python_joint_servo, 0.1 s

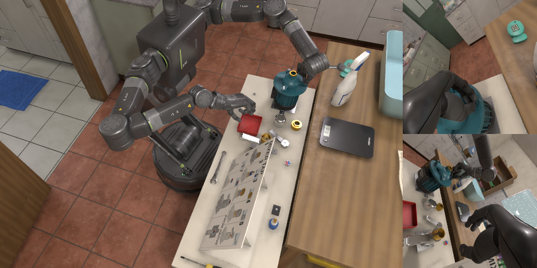R joints 108 70 -97 132 69 -39 11, 436 -157 1063, 46 8 -88, 45 83 31, 35, tips 15 22 124, 23 72 126, 6 72 125, -10 40 66, -21 39 59. L joints 105 15 -117 56 95 -111 150, 562 229 977, 1 1 -100, 44 -90 -1, 0, tips 12 -40 123, 23 -52 124, 6 -56 124, -10 -42 58, -22 -41 53. Torso joints 285. Base. Camera 708 -831 1976, -33 46 -82, 85 53 -4
right.servo_j([1.892, 1.216, -1.701, 2.310, 1.211, -0.675, 0.191])
right.gripper.move(0.035)
right.move_thumb(0.015, 0.022, 0.124)
right.move_index(0.023, 0.072, 0.126)
right.move_middle(0.006, 0.072, 0.125)
right.move_ring(-0.010, 0.040, 0.066)
right.move_little(-0.021, 0.039, 0.059)
left.servo_j([1.838, 0.254, -2.040, 0.970, 1.666, -1.934, 2.621])
left.gripper.move(0.000)
left.move_thumb(0.012, -0.040, 0.123)
left.move_index(0.023, -0.052, 0.124)
left.move_middle(0.006, -0.056, 0.124)
left.move_ring(-0.010, -0.042, 0.058)
left.move_little(-0.022, -0.041, 0.053)
torso.move(0.285)
base.move(0.000, 0.000, 0.000)

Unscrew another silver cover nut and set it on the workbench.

right.servo_j([1.893, 1.215, -1.701, 2.310, 1.211, -0.676, 0.192])
right.gripper.move(0.036)
right.move_thumb(0.015, 0.021, 0.125)
right.move_ring(-0.011, 0.040, 0.066)
right.move_little(-0.021, 0.038, 0.060)
left.servo_j([1.834, 0.259, -2.034, 0.972, 1.666, -1.928, 2.614])
left.move_index(0.023, -0.053, 0.124)
left.move_ring(-0.010, -0.042, 0.059)
left.move_little(-0.021, -0.041, 0.053)
